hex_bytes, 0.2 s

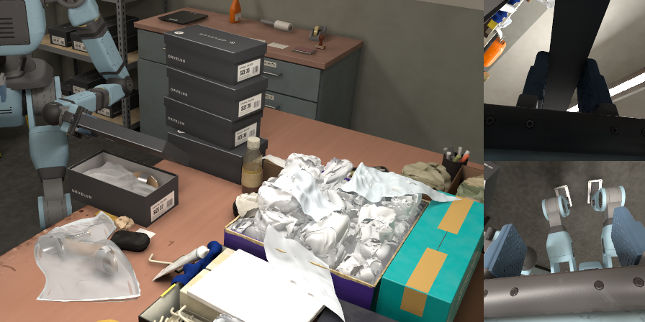R -688 614 1509, 0 100 0, -97 0 -23, 94. L -428 766 1666, 87 2 -49, 32 -78 53, 33. Camera 963, 2 46 89, 100 -4 0

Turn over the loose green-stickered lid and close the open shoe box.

80080080080080080000069778E79B80F8076C7FF0
